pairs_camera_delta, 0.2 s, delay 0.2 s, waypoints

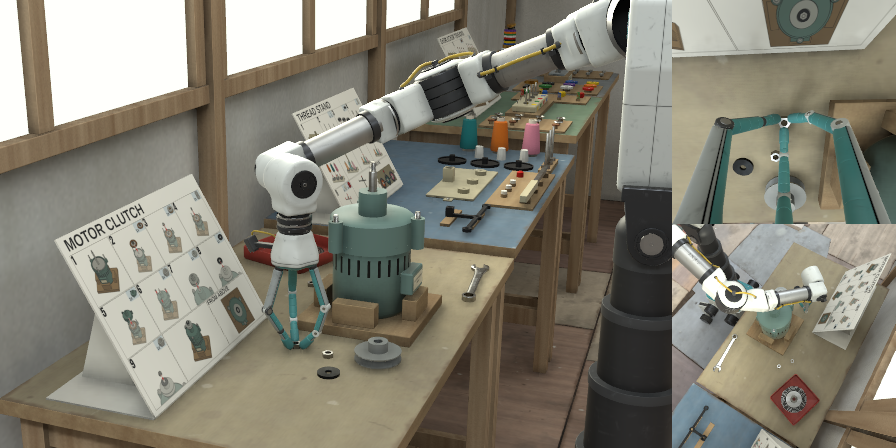R -70 205 1659, 0 96 29, 79 -18 59, 13, tips 0 -12 199, 11 6 199, -11 7 199. Base. Camera 696, 1 -96 -29

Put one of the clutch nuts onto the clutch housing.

position x=+0 y=-14 z=-4 rotation rx=+0.1 ry=+0.5 rz=+0.3 grip=-12 thumb thumb_x=+0 thumb_y=+10 thumb_z=-3 index index_x=-13 index_y=-8 index_z=-5 middle middle_x=+13 middle_y=-8 middle_z=-5 | base forward=+0 left=+1 turn_left=+0.0
